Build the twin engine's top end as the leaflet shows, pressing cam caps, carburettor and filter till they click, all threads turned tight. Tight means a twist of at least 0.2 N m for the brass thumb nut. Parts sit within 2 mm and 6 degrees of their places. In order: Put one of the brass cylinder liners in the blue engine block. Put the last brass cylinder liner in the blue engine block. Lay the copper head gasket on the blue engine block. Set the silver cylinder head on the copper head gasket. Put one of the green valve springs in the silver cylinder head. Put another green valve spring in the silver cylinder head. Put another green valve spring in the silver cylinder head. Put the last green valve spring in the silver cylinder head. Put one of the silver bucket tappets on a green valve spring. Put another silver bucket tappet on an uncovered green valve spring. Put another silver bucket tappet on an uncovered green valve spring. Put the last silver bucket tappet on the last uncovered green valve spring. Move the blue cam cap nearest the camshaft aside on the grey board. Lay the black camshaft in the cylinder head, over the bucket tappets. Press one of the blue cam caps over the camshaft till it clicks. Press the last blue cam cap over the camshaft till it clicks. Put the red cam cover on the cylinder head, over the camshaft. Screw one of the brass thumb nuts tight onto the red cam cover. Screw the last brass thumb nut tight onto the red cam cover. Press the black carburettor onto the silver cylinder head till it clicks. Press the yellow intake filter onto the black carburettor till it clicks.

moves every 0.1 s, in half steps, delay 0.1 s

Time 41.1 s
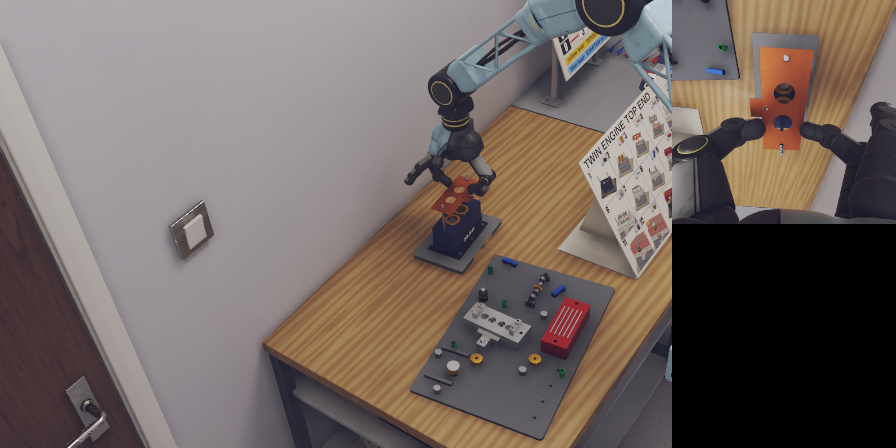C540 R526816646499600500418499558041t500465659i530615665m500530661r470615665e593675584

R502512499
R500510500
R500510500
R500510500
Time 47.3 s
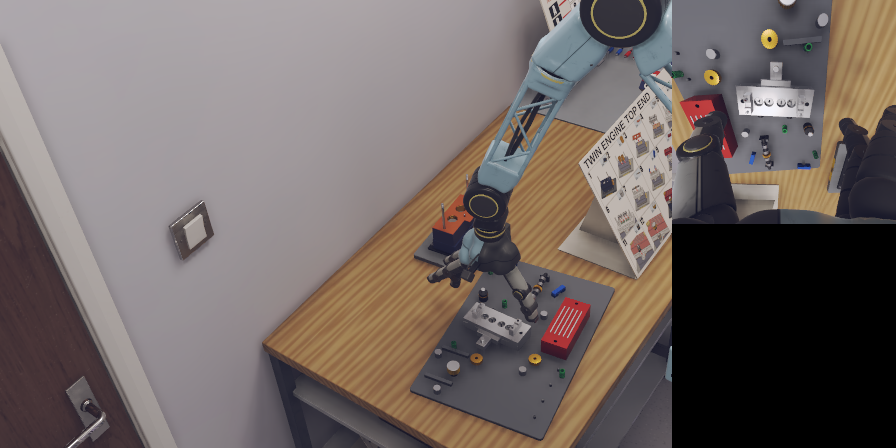C540 R534830569499600501423499564152t500409676i530625657m500589678r470625657e584658547

R505522484
R501512493
R501506497
hold
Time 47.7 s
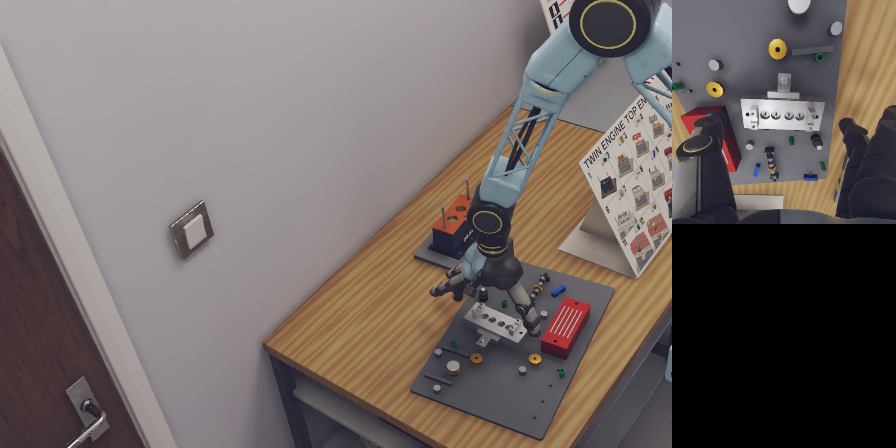C540 R534834565499600501423499564152t500409676i530625657m500589678r470625657e580660546

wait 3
R500500500
hold
hold
R500510500t500503500m500497500
R500520500t500505500m500495500
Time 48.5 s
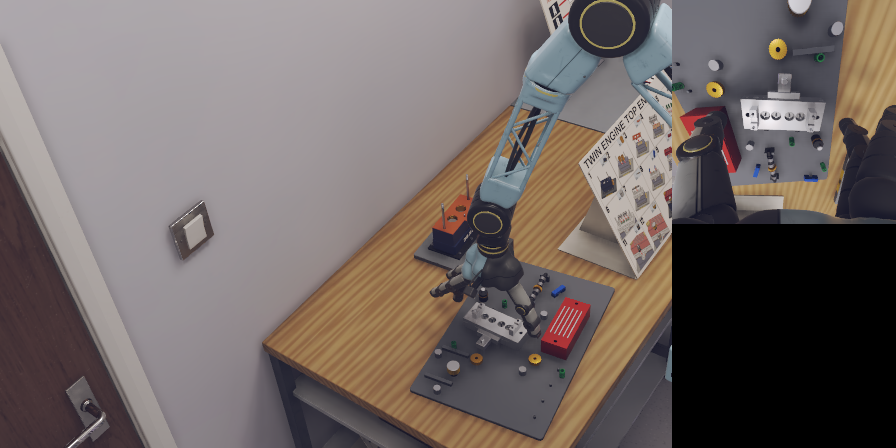C540 R534834565499600501423499564152t500409676i530625657m500589678r470625657e580660546

R499530498t500505500
R499532498t500504500m500496500
R500528500t500504500m500496500
R500522500m500496500
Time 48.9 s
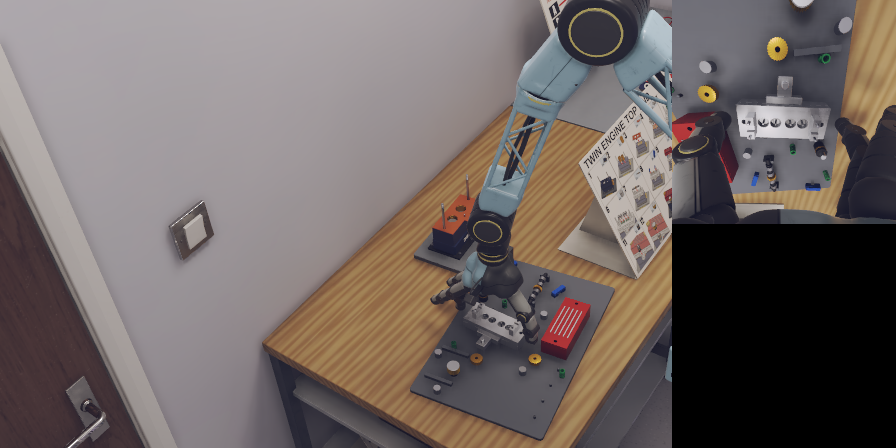C540 R534840565499600501423499564144t500415676i530625657m500582679r470625657e576664548

R500514500t500503500m500496500
R502508499t500503500m500496500
Rm500497499
Rt500503499m500497499
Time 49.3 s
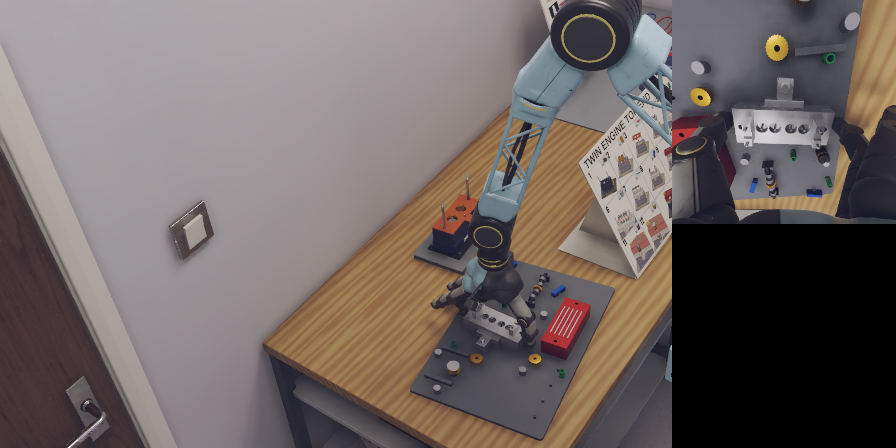C540 R534843565499600501423499564134t500419676i530625657m500577679r470625657e574666548

R500500500t500503500m500496500
Rt500503500m500495500
Rt500501500m500499500
Rt500509502i500498502m500483502r500498502
Rt500521503i500494505m500465502r500494505
Rt500530503i500491508m500452499r500491508
Rt500530502i500492506m500453498r500492506
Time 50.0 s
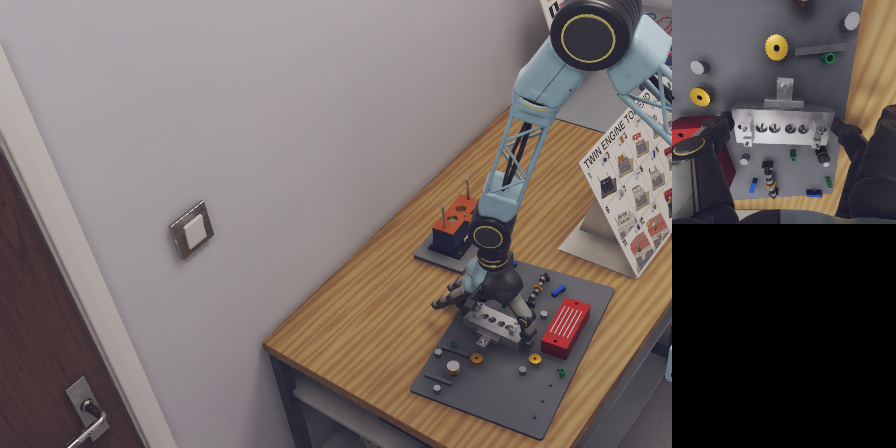C540 R534843565499600501423499564126t500423676i530623659m500572678r470623659e574666548

Rt500532501i500492506m500452497r500492506
Ri500492506r500492506
R500496500i500492505r500492505
R500488500t500530502i500492505r500492505
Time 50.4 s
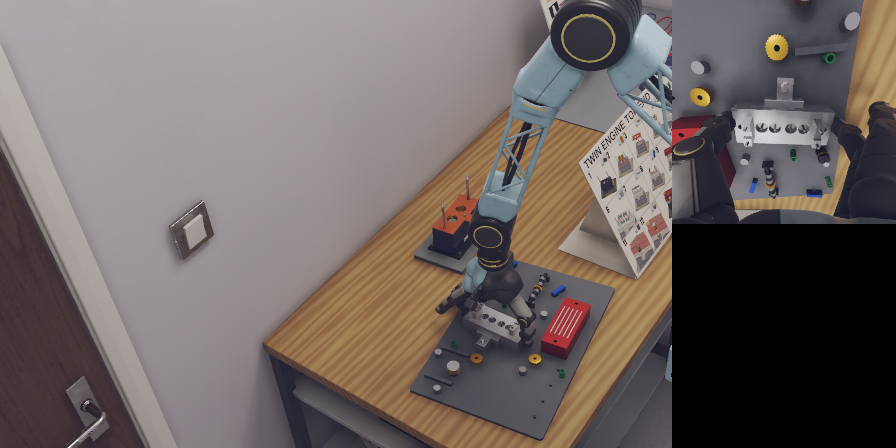C540 R534843565499600501423499564125t500424676i530612667m500572678r470612667e574666549

R500474500
R500456500i500493504r500494503
R500438504500496500500
R497422511500492500500t500531502r500495502
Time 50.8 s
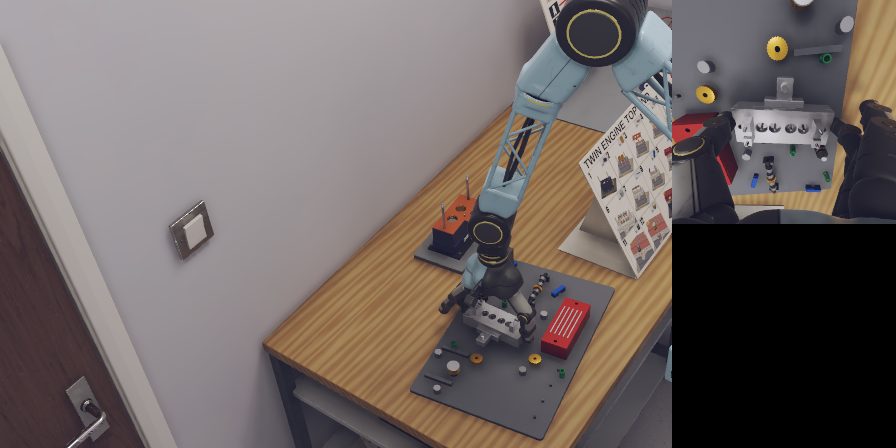C540 R534839565499600501423499564125t500423676i530604672m500572678r470604672e577663547

R497418523500484500500i500497501r500495502
R493424533500472500500r500495502
R491436542500462500500i500497501r500496502
R489444550499460498500i500496501
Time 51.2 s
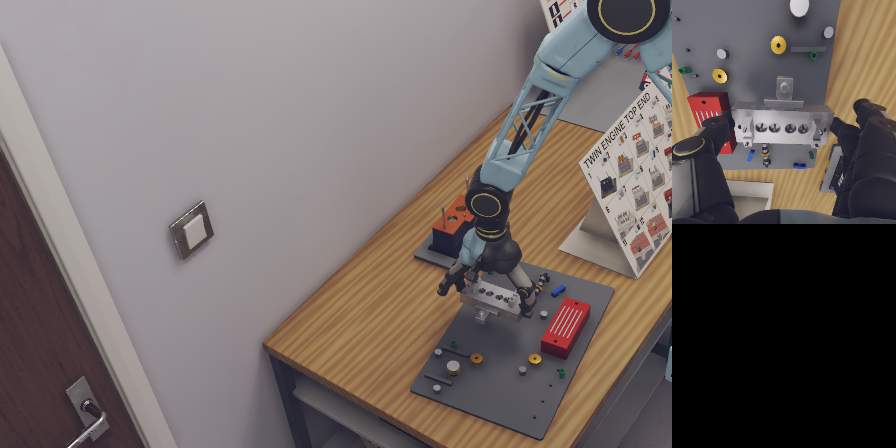C540 R533824569498600501416498555125t500423676i530598675m500572678r470597675e588655547

R489450554499460498500
R488454557500460500500
R489460561500460500500
R489462563500460500500
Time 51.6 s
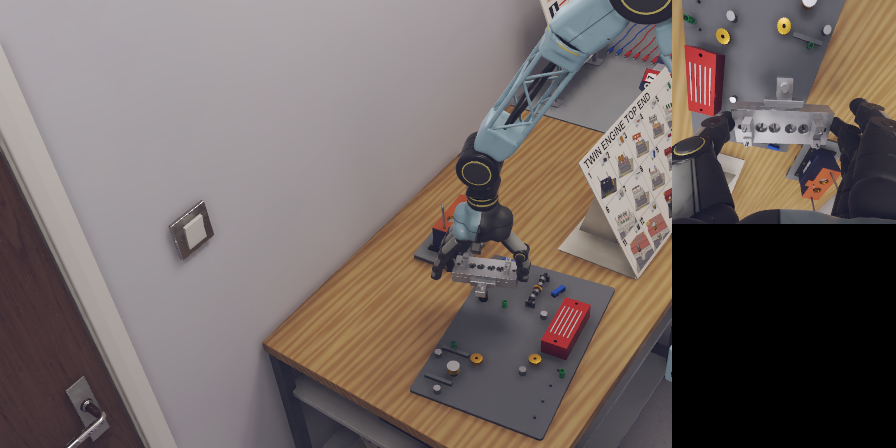C540 R531814579499600500404499529125t500423676i530594676m500572678r470595676e596652553

R487466567500460500500
R486470565500462500500
R486472565500462500500
R487474567500460500500
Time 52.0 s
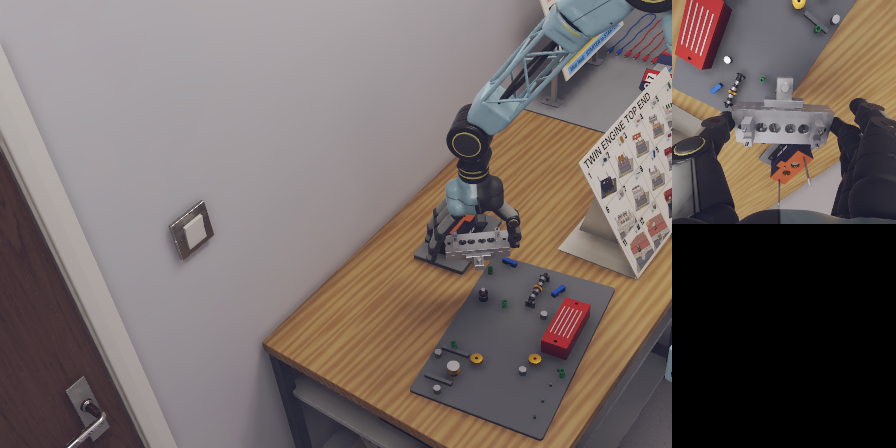C540 R529808592499600500400499501125t500423676i530594676m500572678r470595676e601653561

R486476570500460500500
R486478570500460500500
R486482570500462500500
R486482570501462502500
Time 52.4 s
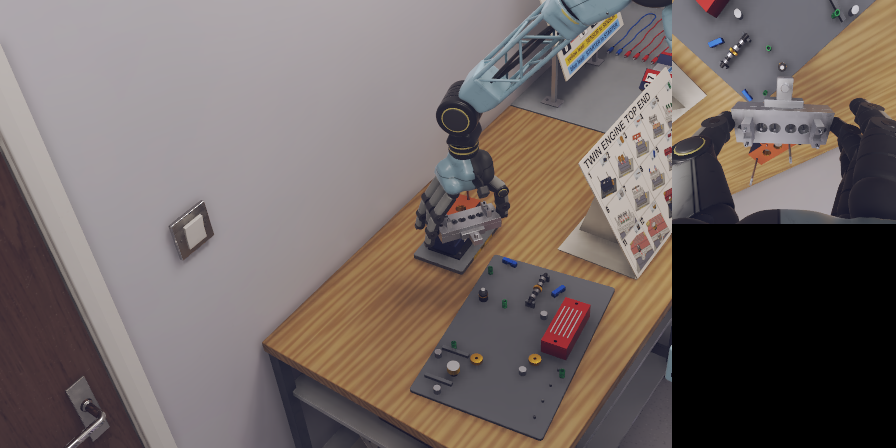C540 R526804606499600499404499473125t500423676i530594676m500572678r470595676e604657569

R487484571501460502500
R486484570500460500500
R484488571500460500500
R484490571501462502500
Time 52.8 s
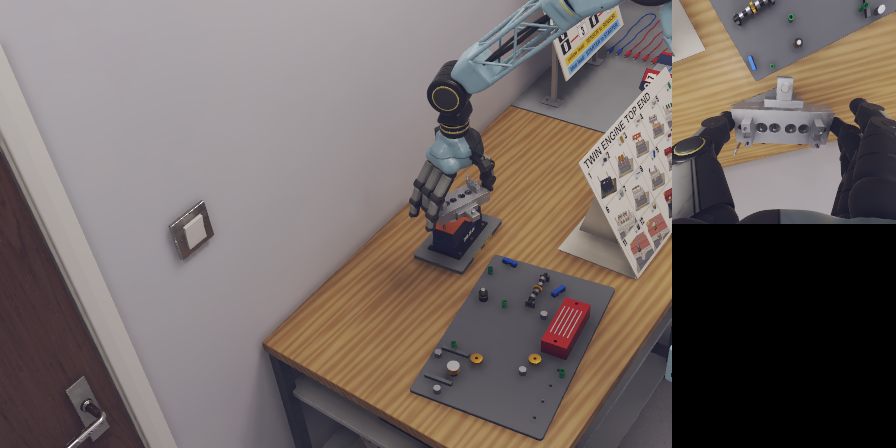C540 R523801620499600499415499447125t500423676i530594676m500572678r470595676e606662579

R487494571501462502500
R487496571501460502500
R486500565500466500500
R487504555500476500500
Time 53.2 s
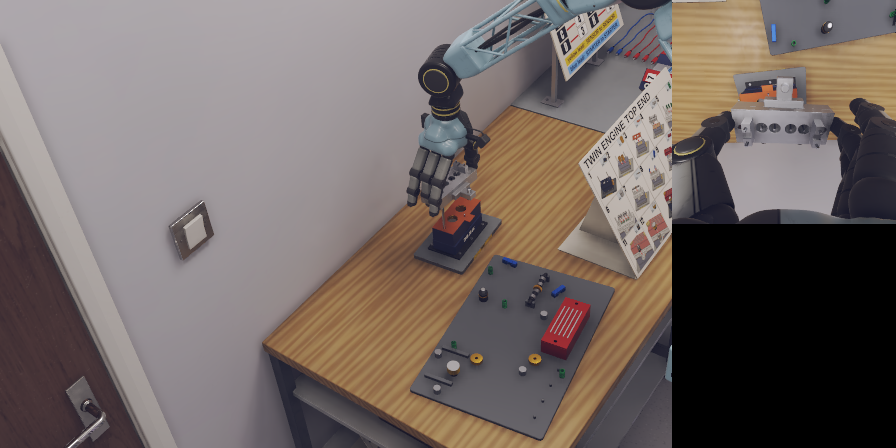C540 R521800634499600498433498425125t500423676i530594676m500572678r470595676e607669588

R494508538501488502500
R497506523503496501500
R499504507
R498500501
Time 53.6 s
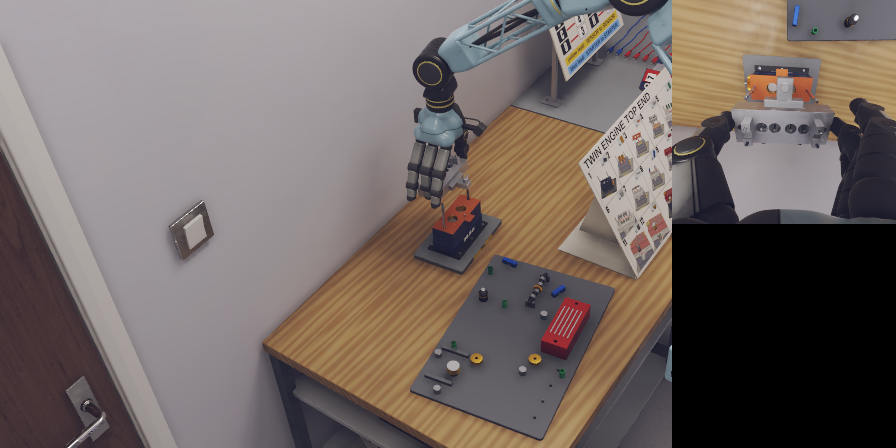C540 R519802643499600498443498418125t500423676i530594676m500572678r470595676e606675593

hold
hold
hold
R499496498
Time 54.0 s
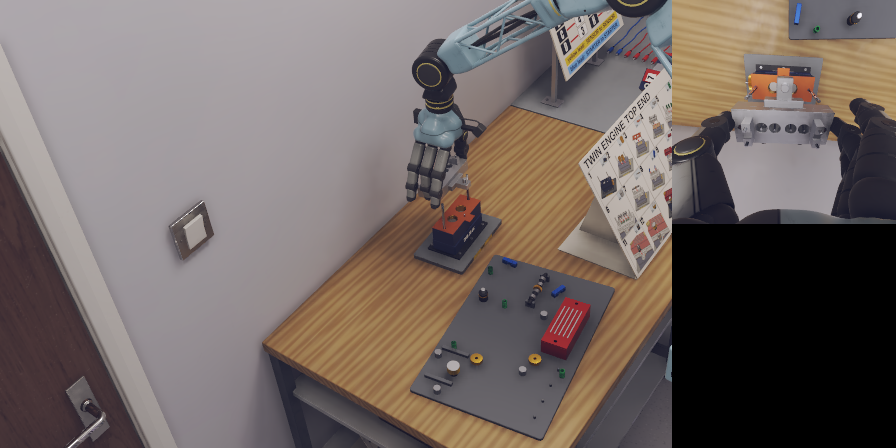C540 R519802644499600499442499418125t500423676i530594676m500572678r470595676e606676593

hold
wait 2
R503496498
R507498496
R510498494501500502500
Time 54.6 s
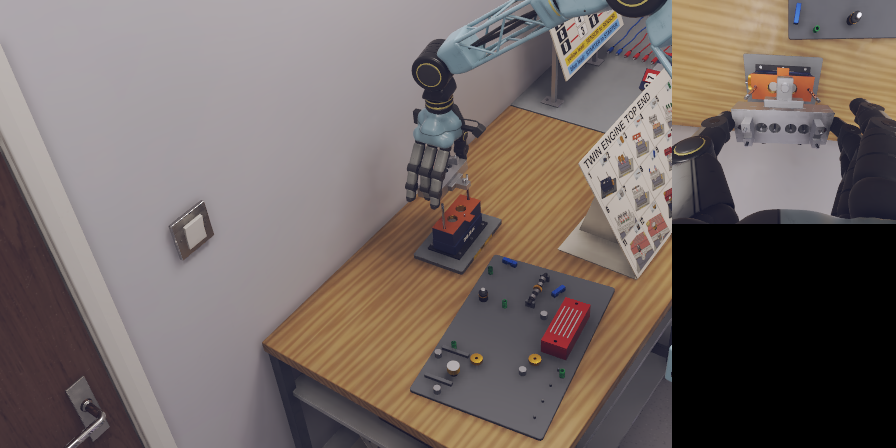C540 R519802643499600499442499418125t500423676i530594676m500572678r470595676e606676593

R512498493
R511498491499500503500e515494503
R511500491499500503500e515494503
R509500492e513494502
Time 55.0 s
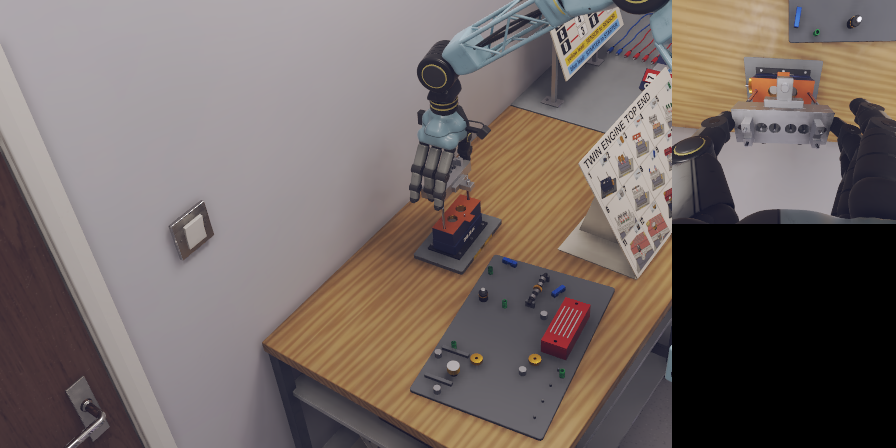C540 R521803642498600499442498418125t500423676i530594676m500572678r470595676e608674593

R510498494501500502500
R510498494
R512500493501500502500
R512498493
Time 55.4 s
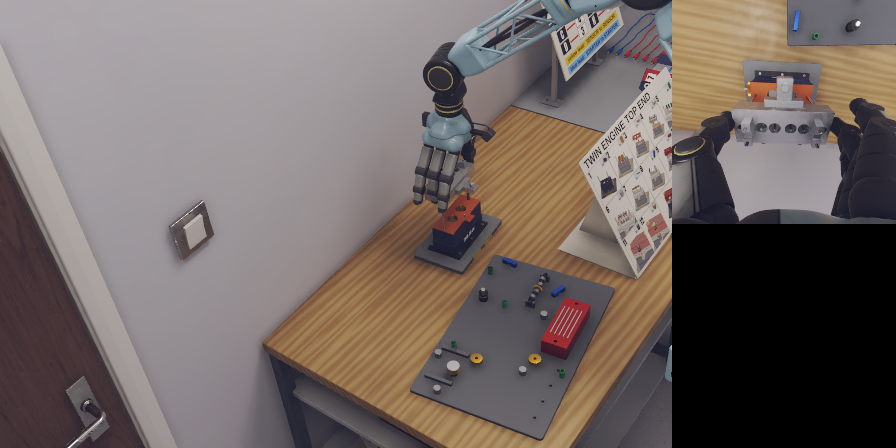C540 R523804641497600499442498418125t500423676i530594676m500572678r470595676e610673593

R511498491501500502500
R508498493
R503500498
R502502499
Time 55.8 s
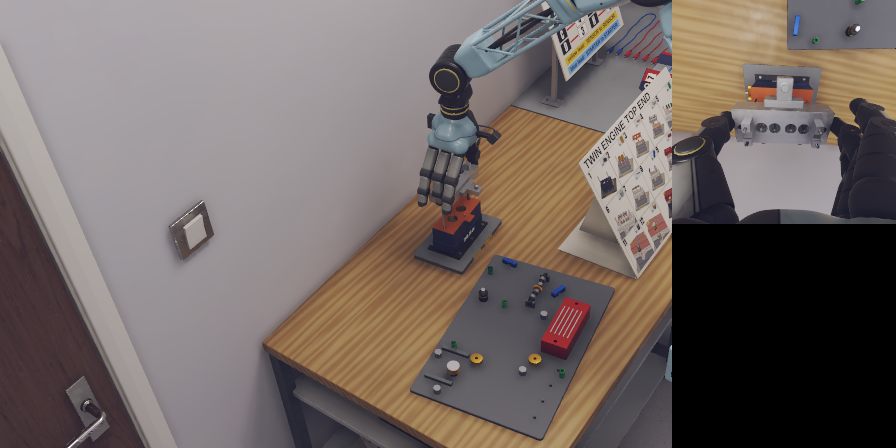C540 R525804639496600500442498418125t500423676i530594676m500572678r470595676e611671592

R502504499
R500506500
R500508500
R500510500
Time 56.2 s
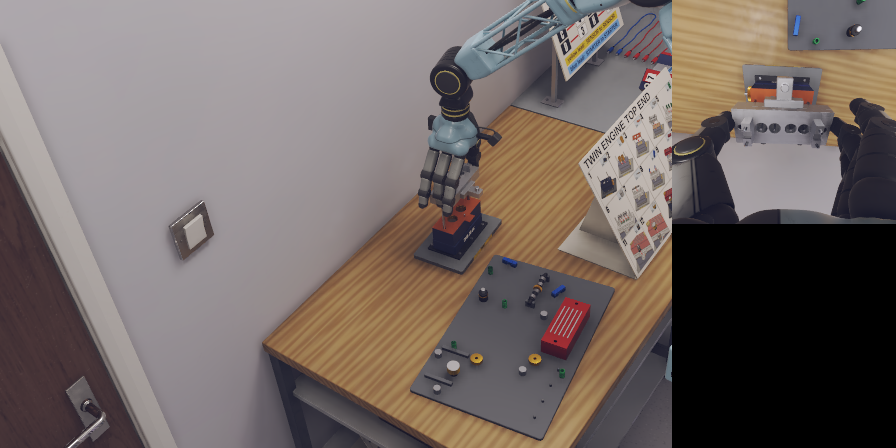C540 R525805639496600500442498418125t500423676i530594676m500572678r470595676e611672593

R502508499
R502508499
R500508500
R500508500
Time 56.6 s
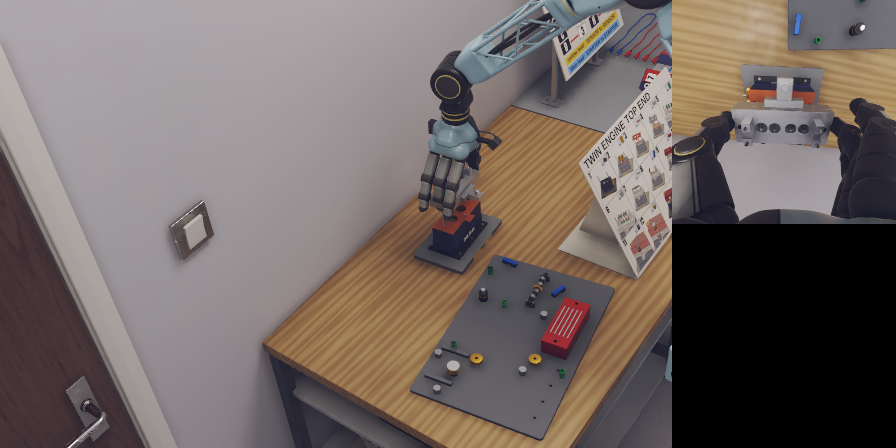C540 R525808640496600500442498418125t500423676i530594676m500572678r470595676e610673594

R501508497
R501508497
R499508498
R500508500
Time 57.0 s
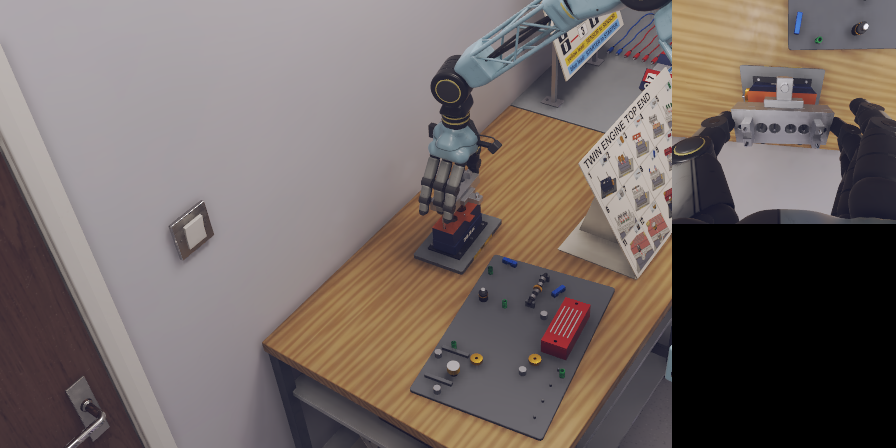C540 R525810639496600500442498418125t500423676i530594676m500571678r470595676e610674594

R502508499
R502508499
R500508500
R500508500
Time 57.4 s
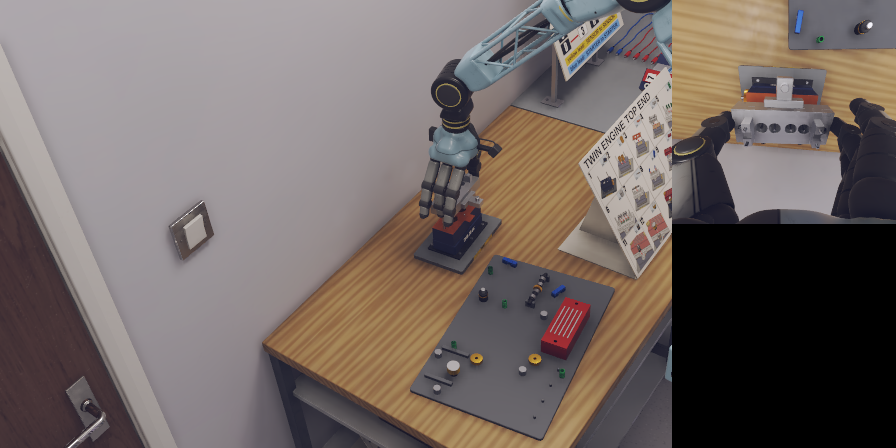C540 R525813639496600500442498418125t500423676i530594676m500572678r470595676e609675595

R502508499
R502508499
R502508499
R500510500
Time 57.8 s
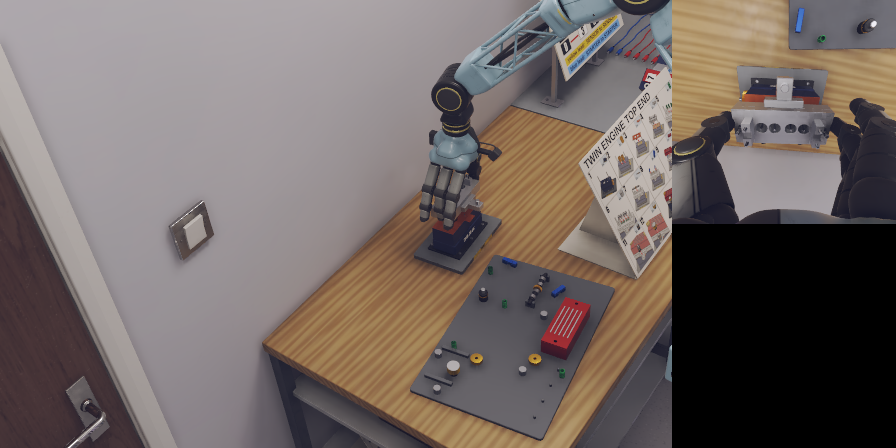C540 R525815639496600500442498418125t500423676i530594676m500572678r470595676e608676596

R502508499
R502508499
R502508499
R500510500
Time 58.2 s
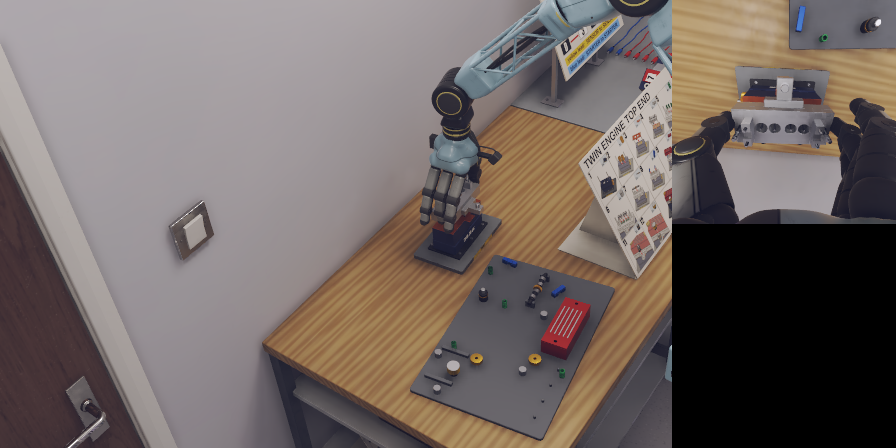C540 R525818639496600500442498418125t500423676i530594676m500572678r470595676e608678596

R500508500
R502508499
R502506499
R502508499
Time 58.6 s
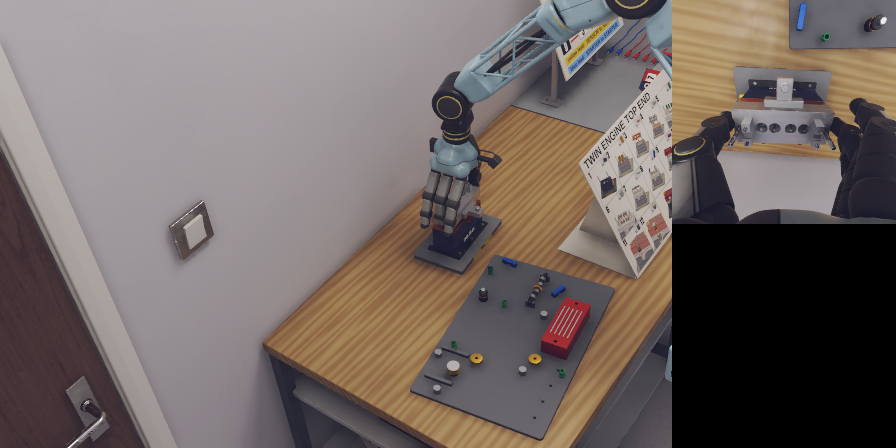C540 R525820640496600500442498418125t500423676i530594676m500572678r470595676e607679597

R499508498
R499510498
R499508498
R502506499
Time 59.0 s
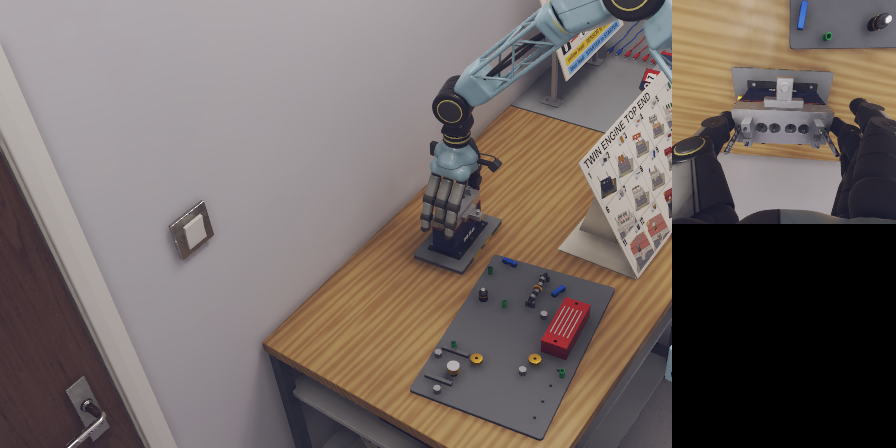C540 R525823640496600500442498418125t500423676i530594676m500572678r470595676e606680598

hold
hold
R500502500t500524502m500464500
Rt500508501m500488501
R502500499t500499500m500500501
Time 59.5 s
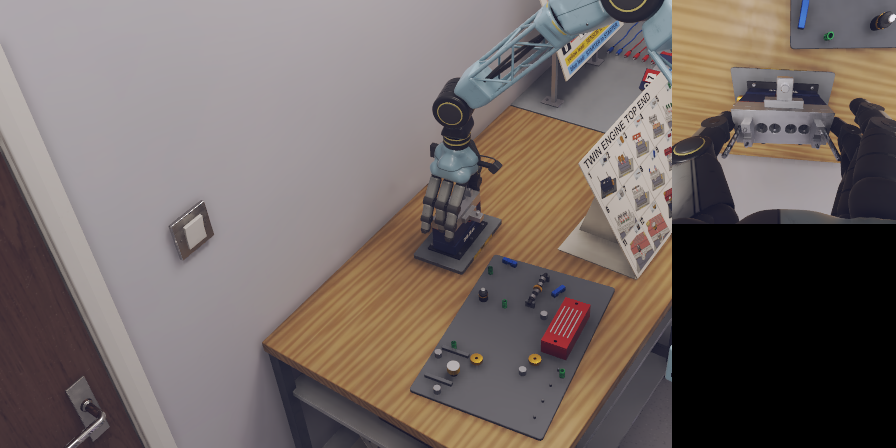C540 R525824640496600500442498418125t500423676i530594676m500572678r470595676e606680598

R501498497m500501500
Rt500499500
R500496500
R500490500t500498501i500502499m500503500r500502499
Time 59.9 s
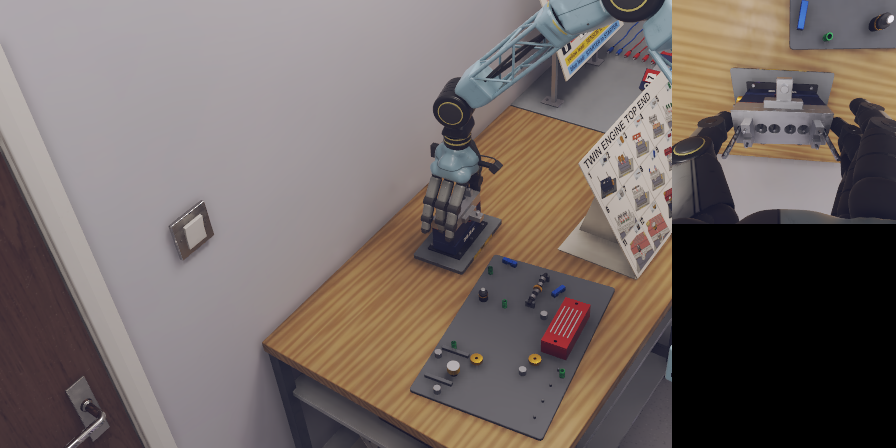C540 R525823639496600500442498418130t500420676i530594676m500574678r470595676e606680598

R500484500t500494501i500511495m500509500r500511494
R500474500t500493500i500520489m500509500r500517491
R500466500t500496500m500505500r500517490
R499458503t500500499i500515490r500516489
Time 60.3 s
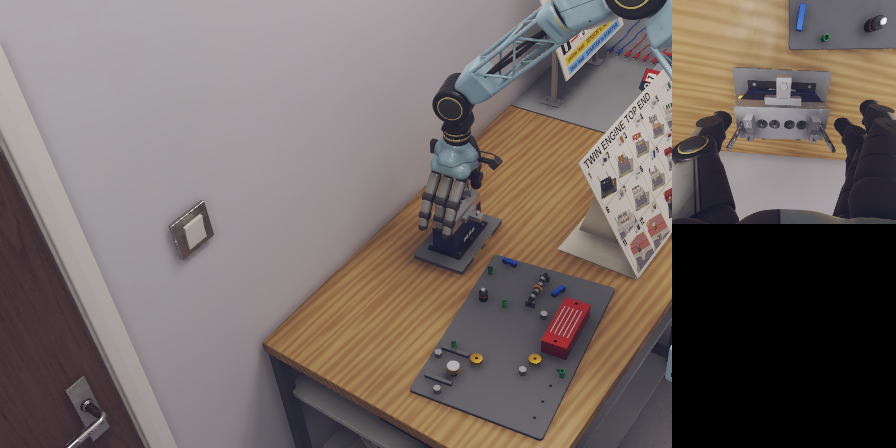C540 R525820639496600500442498418145t500414676i530609669m500583678r470608670e607679597

R501456502t500502500i500511492m500499500r500513490
R501462502t500501500i500509493r500510492
R500470500
R499480498i500503497
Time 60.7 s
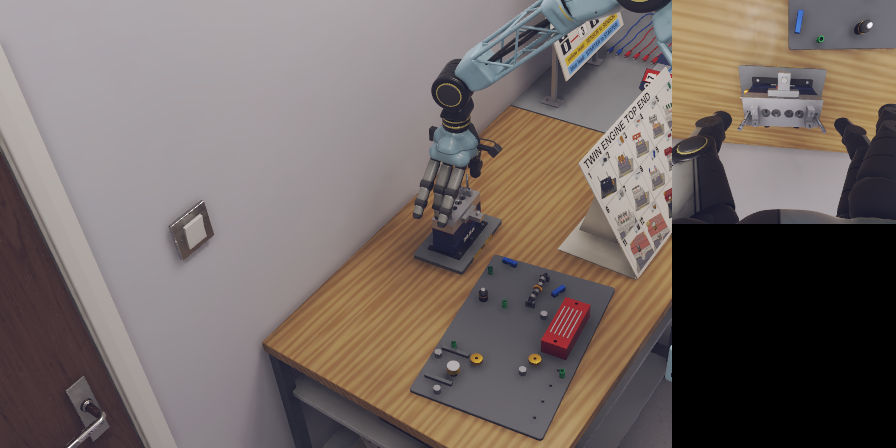C540 R525812640496600500442498418143t500415676i530622659m500582678r470623659e609675595

R499490498
R500498500r500501499
hold
hold
hold
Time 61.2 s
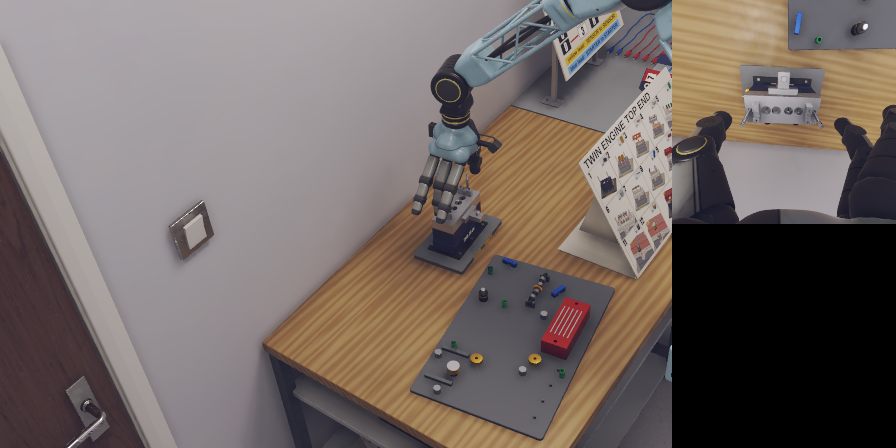C540 R525810639496600500442498418143t500415676i530624657m500582678r470625657e610674594

R501492497t500503500m500497500
R503484494t500507500m500493500
R504478486t500510500m500491500
R508478477t500510500m500490500
R514476460500506500500t500507500m500490500
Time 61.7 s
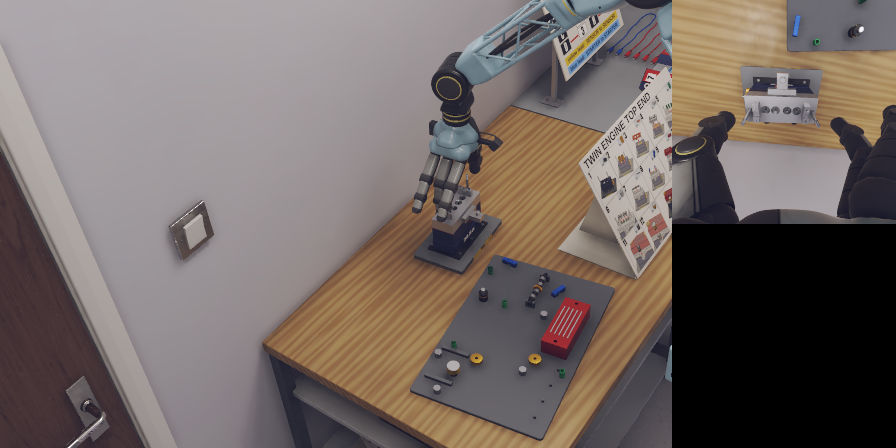C540 R525807638496600500442498418130t500422676i530624657m500575678r470625657e611672593

R522478437498514501500t500506500m500489500
R528482418498520501500t500506500m500489500
R532488409498522501500t500507500m500489500
R533494408498524501500t500507499m500489500
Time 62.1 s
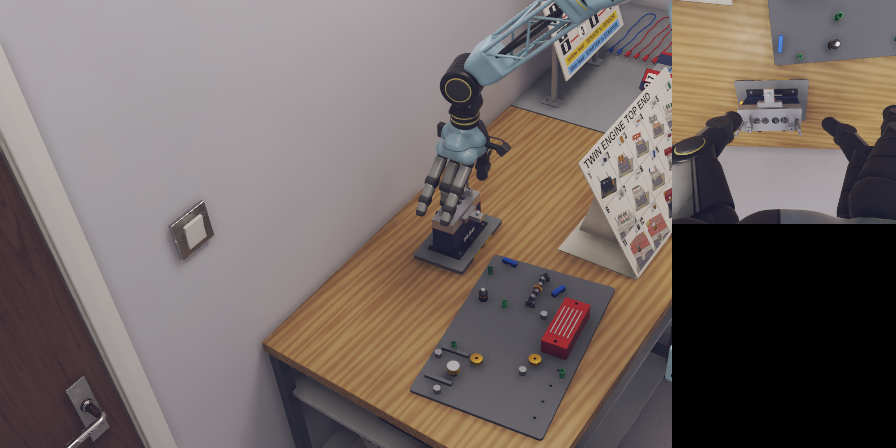C540 R529803627495600500436497423108t500430677i530624657m500562678r470625657e613663585

R533498408498524501500t500508499m500489500
R533504408497522499500t500509500m500489496
R532508406497522499500t500509500m500488491
R532510406497524499500t500509500m500489486
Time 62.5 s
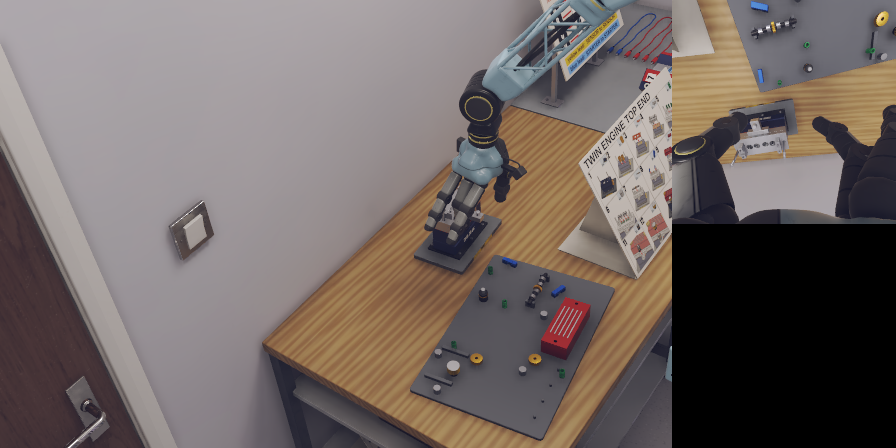C540 R535803608495600500424496435086t500439676i530624657m500548677r470625657e615654573

R532512406498524501500t500509500m500490486
R533516408498524501500t500509498m500491491
R533518408497522499500t500510492m500496496
R532520409497522499500t500511487m500497499
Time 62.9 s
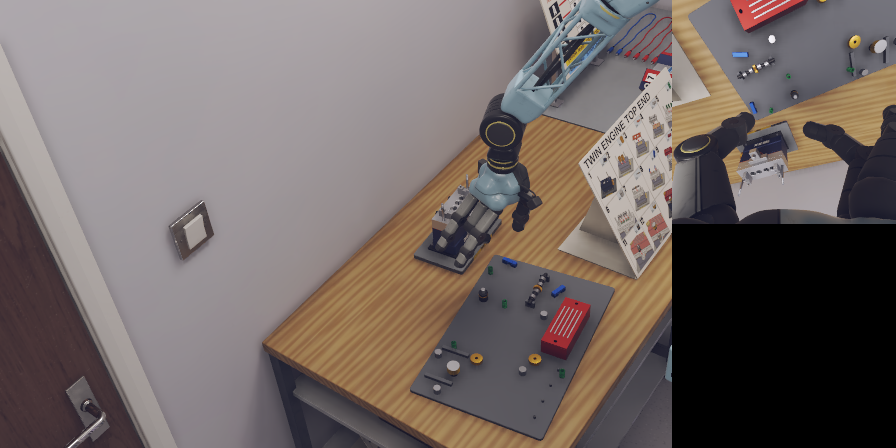C540 R542806590494600501414495449061t500449676i530624657m500533661r470625657e615648562

R530522410497522499500t500511484m500496500
R532524409498524501500t500510489
R532526409498524501500t500509494
R532530409498522501500t500499504i500500501m500496499r500499501
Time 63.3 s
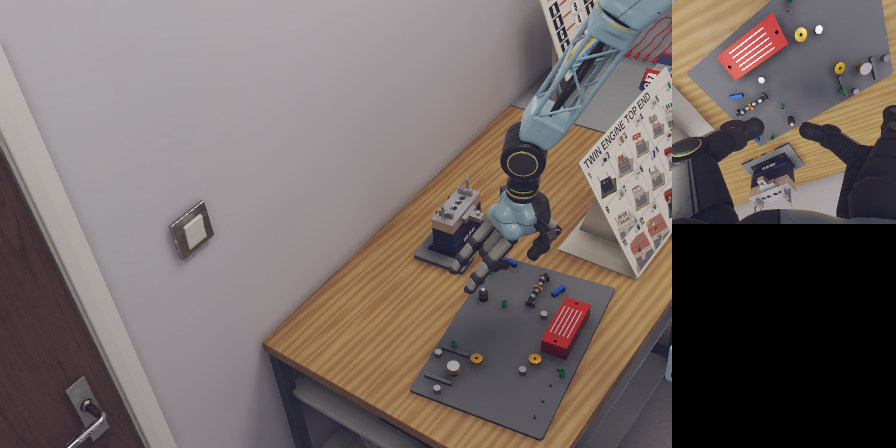C540 R548810571494600500407494463041t500464659i530624657m500529660r470625657e613644553

R532534413497522499500t500502503i500496504m500488495r500494505
R530536419497522499500t500496500i500501500m500501500r500501500
R528538423498522501500t500501497i500501499e463506466
R523540427498520501500t500503498
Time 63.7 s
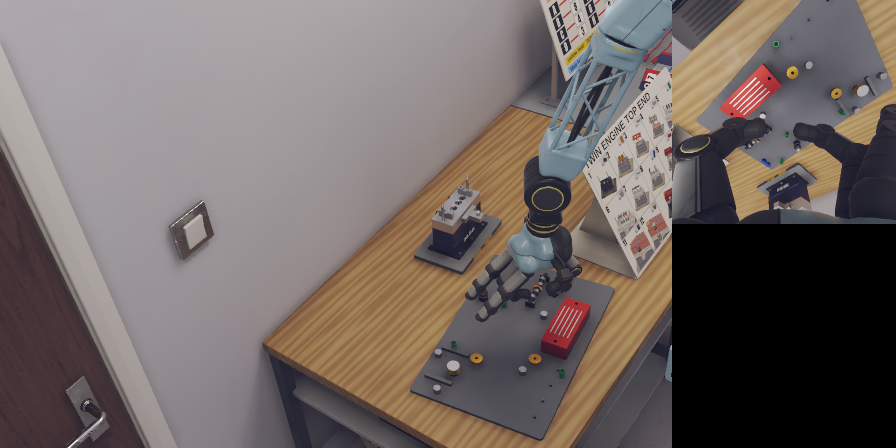C540 R554817554494600500402494479032t500466660i530623658m500522658r470622659e607643543

R521542435498518501500t500504499i500501499r500501499
R520544441498518501500i500503497
R520550445498518501500
R518554451498518501500
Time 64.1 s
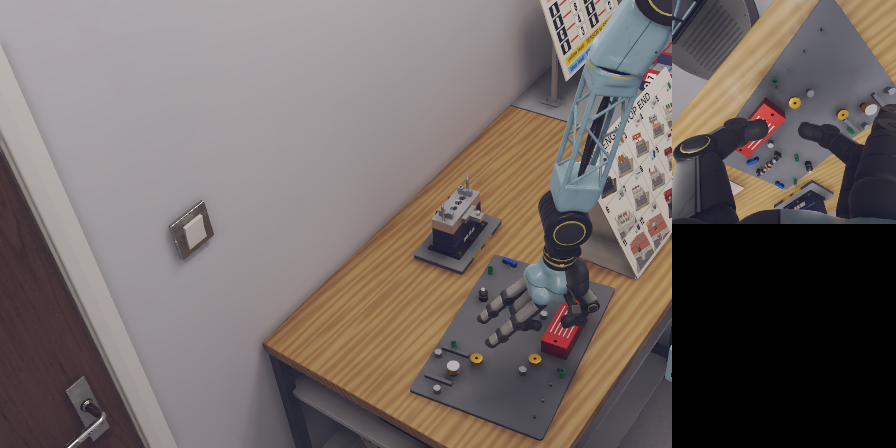C540 R559825540493600500401493493036t500469658i530622659m500528660r470624657e597646536

R515556462500514500500
R509552475500510500500
R506540485500506500500
R504526495
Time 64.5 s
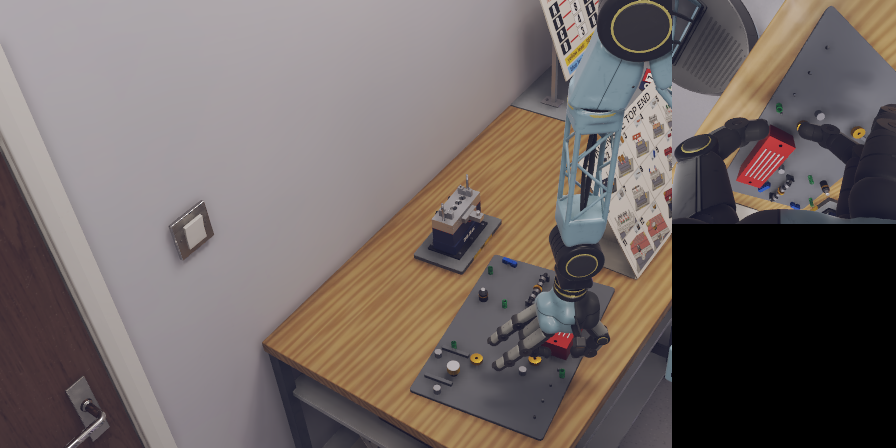C540 R561836532493600501400493503035t500469658i530622659m500528660r470624657e583653528

R502514499
hold
R500502500
hold
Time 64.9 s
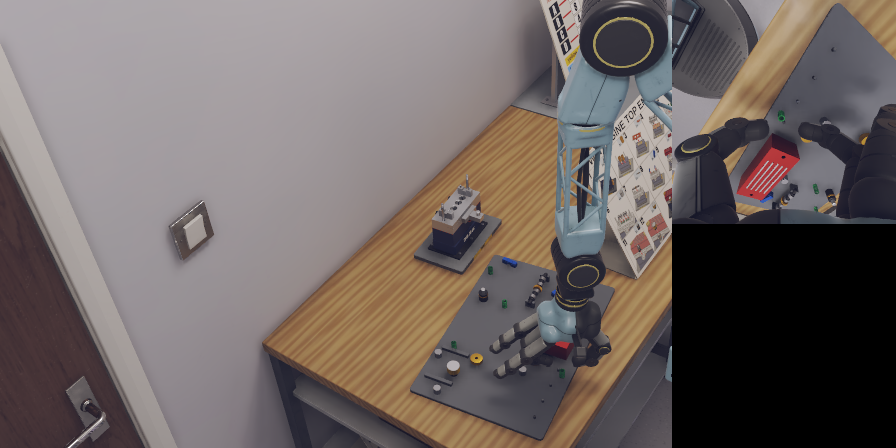C540 R562840531493600501400493505035t500469658i530622659m500528660r470624657e578656527

hold
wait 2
R500510500t500502500i500502498m500498500
R501522502t500505500m500495500
R501532502
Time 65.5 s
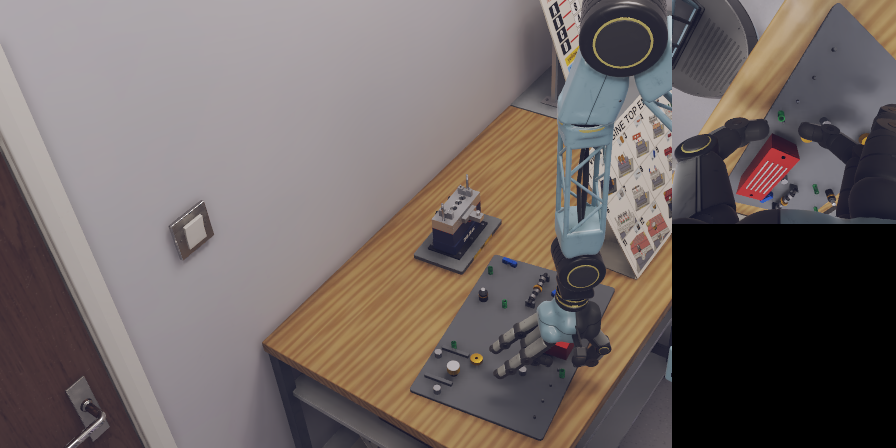C540 R562841531493600501400492505035t500470658i530622659m500528660r470624657e577657527

R501534502t500504500i500503497m500495500
R500528500t500503500m500495500
R500522500t500503500m500495500
R500514500t500503500m500495500
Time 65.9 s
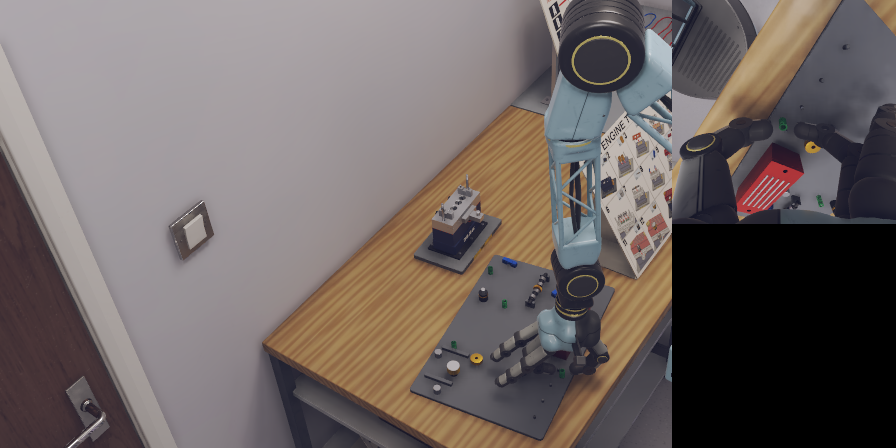C540 R562847532493600500400493504024t500474658i530621660m500522660r470624657e570663528

Rt500504499m500495500
R500502500t500504499m500495500
Rt500504500m500495500
Rt500504500m500495500
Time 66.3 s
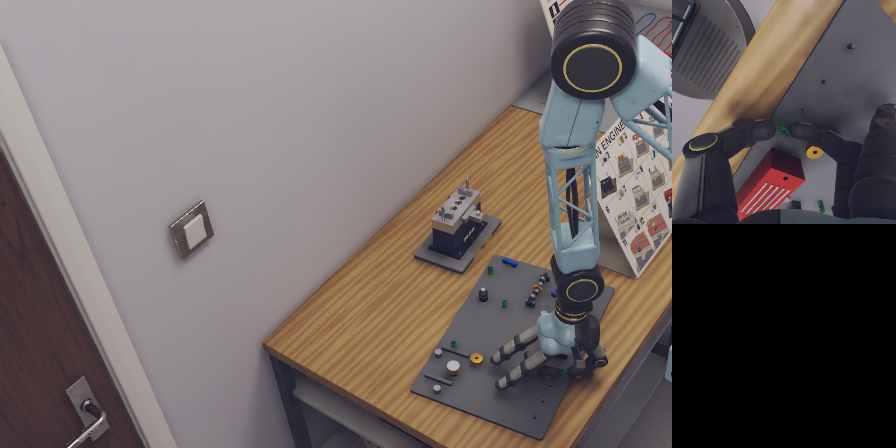C540 R562849532493600501400493505014t500478658i530621661m500516660r470624657e568665528

Rt500504500m500495500
Rt500501500m500499500
Rt500501499i500503497m500497498r500498502
Rt500501498i500499500m500496497r500494505
